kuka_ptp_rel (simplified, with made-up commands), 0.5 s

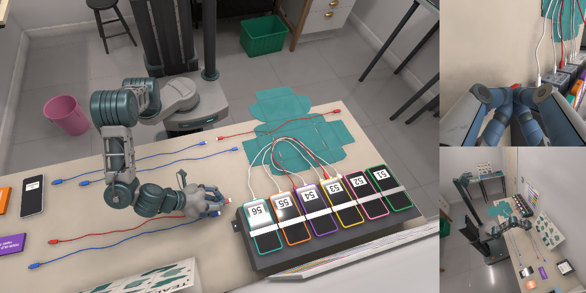R joints 62 -48 44 94 -64 33 -14, 552 22 872, 4 76 -64, 73 42 54, 0, tips 0 -9 158, 9 0 158, 0 9 159, -9 0 159. Torso joints 520. Base. Camera 779 -64 1668, -47 17 -86, 29 96 2

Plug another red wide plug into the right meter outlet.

PTP_REL {A1 0.39, A2 -1.02, A3 -1.66, A4 1.53, A5 0.74, A6 -0.99, A7 0.74}
